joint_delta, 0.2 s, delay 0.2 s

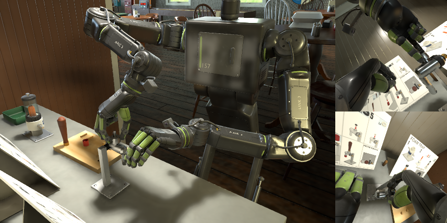R joints 107 25 -112 104 68 -89 118, 514 -126 1014, 0 0 -100, 79 -62 0, 21, tips 15 31 124, 24 65 125, 6 69 125, -10 43 56, -22 41 51. L joints 32 18 -58 103 -48 -42 78, 564 -33 999, 81 -28 -51, -48 17 -86, 0, tips 15 -41 124, 21 -51 125, 4 -50 125, -12 -51 122, -28 -53 109. Torso joints 457. Base. Camera 979 358 1393, -76 -50 -42, -54 84 -2

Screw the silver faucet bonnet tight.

R466358499238720315829485t502516495i499491498m500492497r500500500l501500500 L499500500499497502503500t501497499i500503499m500500500r500500500l500500500 T502
